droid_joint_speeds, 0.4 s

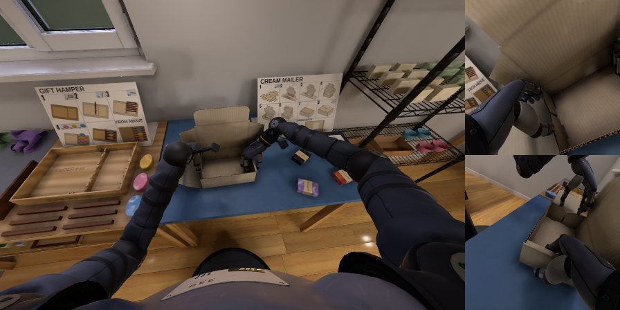R joints 59 33 -75 69 111 -76 -64, 490 -123 19, -31 1 -95, -8 100 4, 10, tips 17 31 125, 21 54 125, 5 57 124, -11 52 119, -28 54 110. L joints 20 11 -29 117 0 -96 38, 505 101 85, 1 -8 -100, -99 -11 -1, 59, tips 15 -9 124, 20 -81 126, 4 -85 126, -12 -85 121, -27 -87 110. Torso joints 665. Base. Head -5 52. Camera 119 -7 610, 62 -5 -79, -9 -100 0

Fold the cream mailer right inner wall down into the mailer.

[0.00, 0.29, -0.02, 0.73, -0.43, 0.47, 0.25, 0.72, -0.002, -0.017, 0.001, 0.000, 0.029, 0.002, 0.000, 0.025, 0.001, -0.001, 0.033, 0.001, 0.000, 0.027, 0.000, -0.01, 0.01, 0.00, 0.02, 0.00, 0.00, 0.00, 0.33, 0.000, 0.000, 0.000, -0.001, -0.004, -0.001, 0.000, 0.000, 0.000, 0.000, 0.000, 0.000, 0.000, 0.000, 0.000, 0.001, 0.000, 0.000, 0.000, 0.00, 0.00]
